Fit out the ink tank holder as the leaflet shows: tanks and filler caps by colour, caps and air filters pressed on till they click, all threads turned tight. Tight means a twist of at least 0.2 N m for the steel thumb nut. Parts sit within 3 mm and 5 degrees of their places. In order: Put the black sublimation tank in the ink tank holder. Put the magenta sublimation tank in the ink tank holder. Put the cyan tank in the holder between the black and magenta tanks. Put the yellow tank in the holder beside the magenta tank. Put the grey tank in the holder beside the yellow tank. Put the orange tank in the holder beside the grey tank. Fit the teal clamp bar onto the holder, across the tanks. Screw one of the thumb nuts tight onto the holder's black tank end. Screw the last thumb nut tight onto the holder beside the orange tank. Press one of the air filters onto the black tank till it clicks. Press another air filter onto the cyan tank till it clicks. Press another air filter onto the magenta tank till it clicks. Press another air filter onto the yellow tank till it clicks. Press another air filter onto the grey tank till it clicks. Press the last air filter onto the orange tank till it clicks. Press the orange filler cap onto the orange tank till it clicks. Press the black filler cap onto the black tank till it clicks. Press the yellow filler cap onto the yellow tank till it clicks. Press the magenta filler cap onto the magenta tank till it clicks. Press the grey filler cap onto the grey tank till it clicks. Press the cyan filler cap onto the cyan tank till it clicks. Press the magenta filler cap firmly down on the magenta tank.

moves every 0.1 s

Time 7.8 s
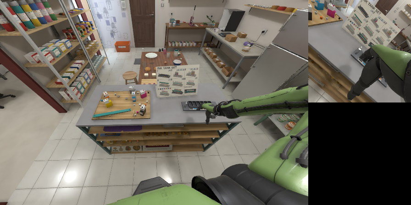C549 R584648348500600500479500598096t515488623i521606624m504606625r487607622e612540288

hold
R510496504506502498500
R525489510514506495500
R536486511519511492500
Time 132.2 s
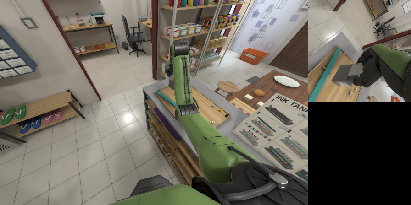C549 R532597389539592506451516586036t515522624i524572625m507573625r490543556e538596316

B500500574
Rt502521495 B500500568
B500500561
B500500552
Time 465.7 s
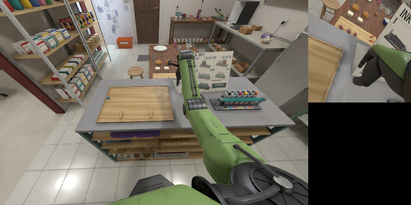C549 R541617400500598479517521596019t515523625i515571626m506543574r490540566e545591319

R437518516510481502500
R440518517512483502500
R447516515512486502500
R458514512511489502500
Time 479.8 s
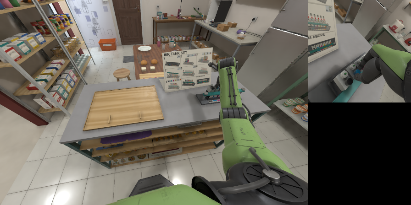C549 R614616389499600500585501552003t515534624i516558626m507545563r490543556e583591306

R501508500499501501500
R500510500
R500510500
hold
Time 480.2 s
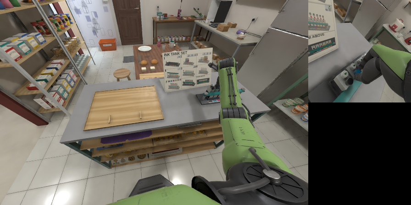C548 R615617390499600500586501551003t515534624i516558626m507545563r490543556e583591307

R501505500
R501501500
R501498500
R500495500
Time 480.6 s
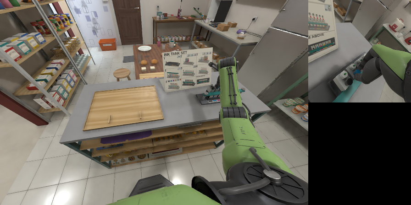C549 R615616389498600499586502551003t515533624i516558626m507545563r490543556e582591307

R500495499
hold
Rt504517494i503484494
hold
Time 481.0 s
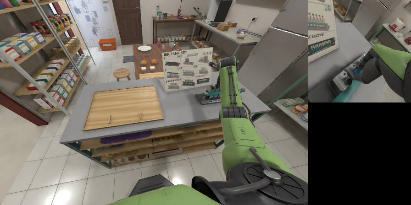C549 R614616389498600499586502551003t515533624i516558626m507545563r490543556e582591306

Rt502513496i501488496
R499498500t500504499i500496499
R499499500t499499500i499501500
R499500499t500498500i500502500
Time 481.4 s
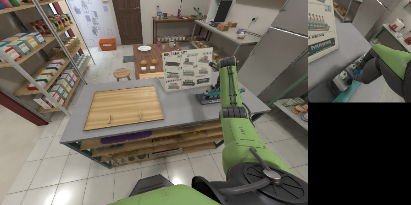C549 R614616389499600499586502551005t515532625i516559626m507545563r490543556e583591307

Rt500497500i500503500
Rt500496500i500504500
R500498500t500497500i499505500m500499505r500498504
R500486500t500499500m500499504r500499505
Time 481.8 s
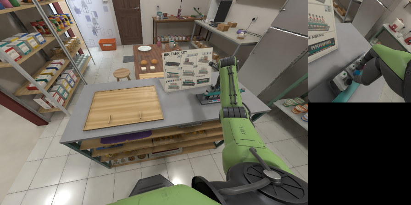C549 R614615389498600499586502551011t515528625i515564626m507544566r490542558e583591307

R500475500m500499508r500499505
R500479500r500499505
R500492499500500500500m500501504r500499504
R500499500m500500502r500499504
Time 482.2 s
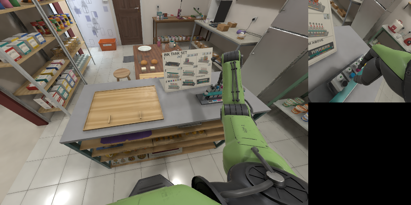C549 R615609389498600500586502552011t515528625i515565626m507544572r490541564e583588308

Rm499500502
R501500501
R508501502m500500502
R517502503500500499500
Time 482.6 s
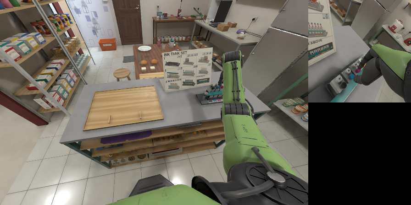C549 R617609390498600500586502552011t515528625i515565626m506543574r490541566e583587308

R520506503
R518512502501500498500
R510517502
R503518501
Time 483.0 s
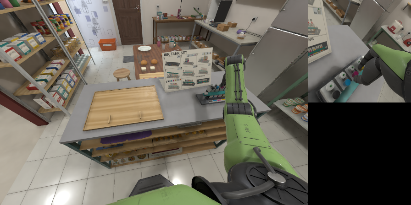C549 R623614391500600500586500552011t515528625i515565626m507543574r490541566e585586308

R499513500
hold
hold
Rt501505500i501494500
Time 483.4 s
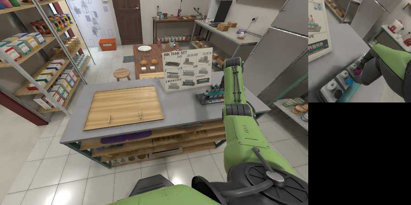C549 R623617391500600500586500552011t515528625i515565626m507543574r490541566e584587307

Rt500506500i501493500
Ri501493500
Ri500497499
Rt501505498i501494498m500500499r500500499
Rt501509497i501490496m500500497r500500497
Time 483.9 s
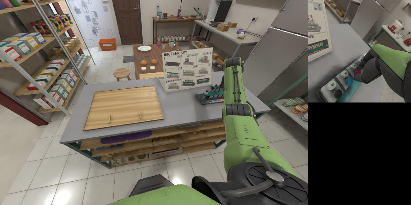C549 R623617391500600500586500552004t515533624i516559626m507543574r490541566e584587307

Rt501512496i502488496
Rm500500497r500500497
Rm500500497r500500497
Rm500500497
Ri502488496m500500497r500500497
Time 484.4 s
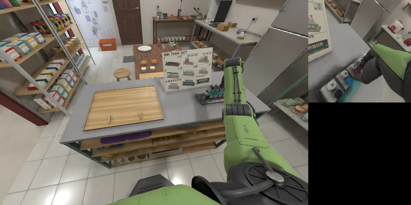C549 R623617391500600500586500552003t515533624i516559625m507544569r490541561e584587307

Rt501514496i502486495m500500497
R500502500t502521492i504479491m500500497r500501497
R500505500t502523491i504477490m500500497
R500508500500501501500m500500497r500501498
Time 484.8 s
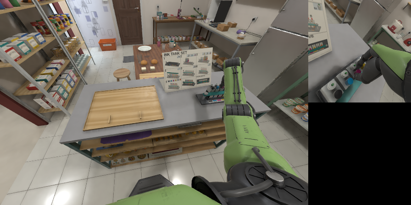C549 R623617391500600501586499552000t515535624i523556625m507544566r490541558e585587308

R500510500t503522491r500501498
Rt506521492m500501498
R503509498
R503506498t507521492i502480491r500501500
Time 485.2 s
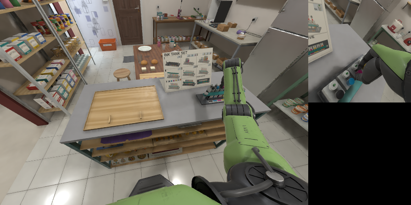C549 R623617391500600502586499551001t513534624i517556625m507545563r490542556e585587308

R502502498
R501498499
R501495500
R499495500
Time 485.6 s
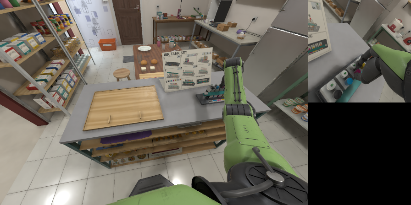C549 R623617390500600500586500551001t517535624i524556625m507545563r490543556e584587308

hold
R499496500t504521492
hold
hold
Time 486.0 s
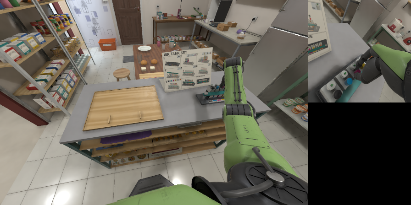C549 R623616390500600500586500551000t517535624i524555625m507545563r490543556e584587307

Rt505520493
Rt506519493i496483492
hold
Rt505518494i494484493
R498497501t502513496i493486494
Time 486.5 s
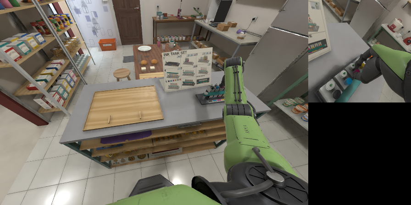C549 R623616390500600500586500551001t520534624i527554625m507545563r490543556e584587307

R498499501t500503499i499497499
R500502498t496492502i508502501
Rt496491502i507505501
R500502499t495491501i505505500
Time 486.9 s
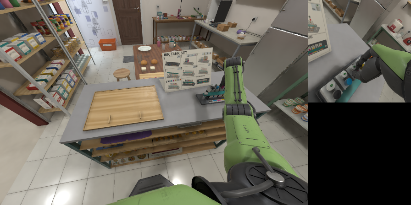C549 R623616390500600500586500551001t523534624i525555625m507545563r490543556e584587308

R499502501t495494500i502505500m500500501
R499497501t496495500i496508501m500499505r500498504
R499484500t496498500i491510501m500500506r500497506
R499474500i488509500m500500506r500497507
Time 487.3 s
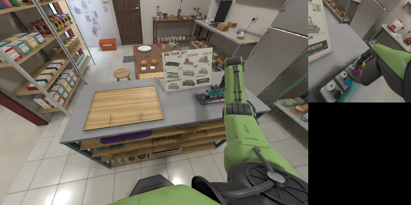C549 R623614390499600500586500551011t517528624i523564626m507544567r490541560e584586308

R500481500i492503499m499500506r500499505
R500493500500500500500i497499500m499499505r500500504
Rm500500502
Rt499500500i500498500m500500502
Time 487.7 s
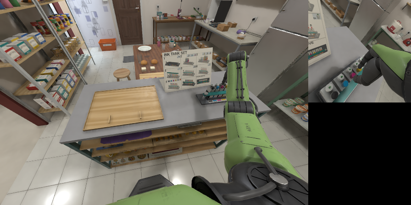C549 R623609391499600501586500551012t516528624i515567626m506543573r490540565e585584309

hold
hold
R499494500500500500500
R499486500
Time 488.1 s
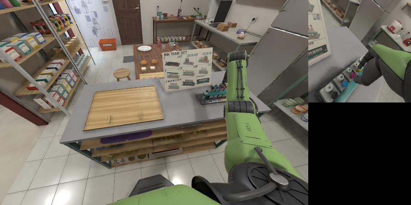C549 R623608391499600501586500551011t515528624i515566625m506543574r490540566e585584309

R499486500501499500500
R499492501
R500498500500500500500
hold
